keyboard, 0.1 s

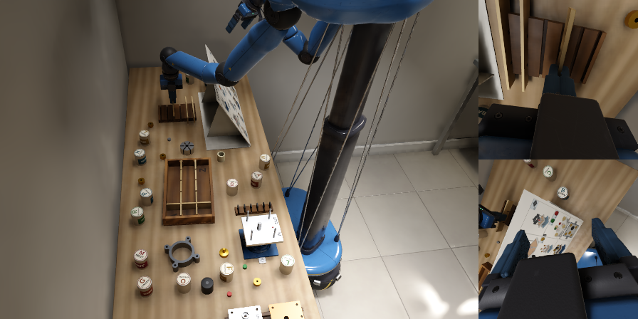R 30 818 1636, -46 87 20, 65 17 74, 94. L -248 1092 1458, 0 100 0, -99 0 -15, 4. Base. Camera 2017, 3 71 71, 100 -5 0

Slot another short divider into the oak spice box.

L> d3 r16 x4
